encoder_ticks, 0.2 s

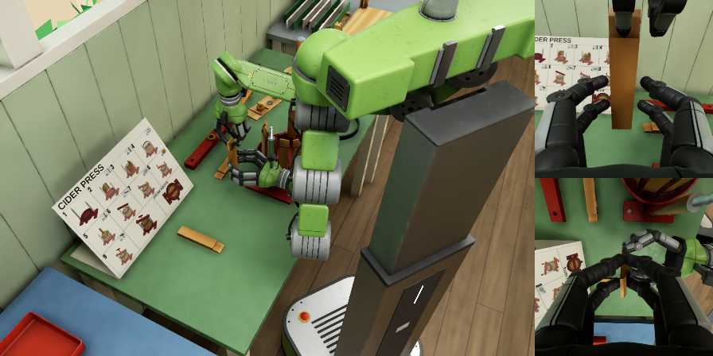R joints -53 38 35 31 131 132 -35, 436 261 282, 1 -1 -100, -77 -64 0, 0, tips 18 -5 146, 18 7 146, -18 9 146, -18 -11 146. L joints -33 -26 2 96 58 88 -6, 417 266 196, 77 63 1, 63 -77 1, 41, tips 18 28 147, 18 -28 146, -18 -28 146, -18 28 146. Torso joints 795. Base. Camera -535 647 1228, 60 -31 -73, -46 -89 0
1449,2480,2449,2399,3538,3546,1645,0,18,-5,146,18,7,146,-18,9,146,-18,-11,146,1671,1753,2066,3146,2708,3045,1977,41,18,28,147,18,-28,146,-18,-28,146,-18,28,146,795,0,0,2048

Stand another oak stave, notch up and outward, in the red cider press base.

1449,2480,2450,2399,3538,3547,1645,0,18,-2,145,18,4,144,-18,5,144,-18,-6,144,1671,1753,2066,3145,2708,3045,1978,42,18,29,147,18,-29,146,-18,-29,146,-18,29,146,795,0,0,2048
